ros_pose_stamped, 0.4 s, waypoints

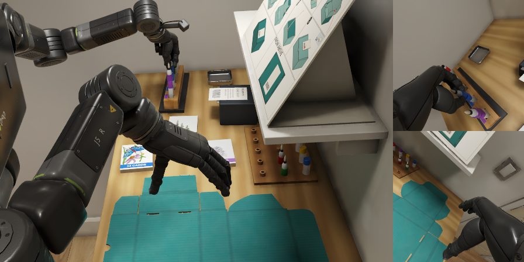R 407 -199 262, 0 0 -100, 100 0 0, 96, tips 15 -12 123, 21 106 124, 4 106 125, -13 107 122, -28 104 102. L 405 567 130, 0 0 -100, -40 -92 0, 9, tips 15 -35 124, 24 -58 125, 6 -59 124, -9 -40 63, -21 -39 57. Base. Camera 384 -882 807, 5 84 -54, 99 -9 -5
right_pose: {position: {x: 0.4073, y: -0.1992, z: 0.2616}, orientation: {x: 0.707, y: 0.707, z: 0.002, w: 0.001}}
right_gripper: {position: 0.0960}
right_thumb: {thumb_x: 0.0149, thumb_y: -0.0121, thumb_z: 0.1231}
right_index: {index_x: 0.0211, index_y: 0.1057, index_z: 0.1242}
right_middle: {middle_x: 0.0039, middle_y: 0.1063, middle_z: 0.1253}
right_ring: {ring_x: -0.0125, ring_y: 0.1067, ring_z: 0.1216}
right_little: {little_x: -0.0281, little_y: 0.1044, little_z: 0.1022}
left_pose: {position: {x: 0.4050, y: 0.5668, z: 0.1304}, orientation: {x: -0.979, y: 0.205, z: 0.000, w: 0.000}}
left_gripper: {position: 0.0089}
left_thumb: {thumb_x: 0.0154, thumb_y: -0.0346, thumb_z: 0.1237}
left_index: {index_x: 0.0238, index_y: -0.0580, index_z: 0.1255}
left_middle: {middle_x: 0.0064, middle_y: -0.0590, middle_z: 0.1244}
left_ring: {ring_x: -0.0095, ring_y: -0.0402, ring_z: 0.0628}
left_little: {little_x: -0.0208, little_y: -0.0392, little_z: 0.0566}
base: {forward: 0.0000, left: 0.0000, turn_left: 0.000}

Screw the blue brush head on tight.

right_pose: {position: {x: 0.4075, y: -0.1994, z: 0.2615}, orientation: {x: 0.707, y: 0.707, z: 0.002, w: 0.001}}
left_pose: {position: {x: 0.4045, y: 0.5673, z: 0.1300}, orientation: {x: -0.930, y: 0.368, z: 0.000, w: 0.000}}
left_gripper: {position: 0.0000}
left_thumb: {thumb_x: 0.0163, thumb_y: -0.0435, thumb_z: 0.1209}
left_index: {index_x: 0.0224, index_y: -0.0511, index_z: 0.1234}
left_middle: {middle_x: 0.0056, middle_y: -0.0550, middle_z: 0.1234}
left_ring: {ring_x: -0.0095, ring_y: -0.0403, ring_z: 0.0586}
left_little: {little_x: -0.0208, little_y: -0.0398, little_z: 0.0536}
base: {forward: -0.0001, left: -0.0001, turn_left: 0.000}
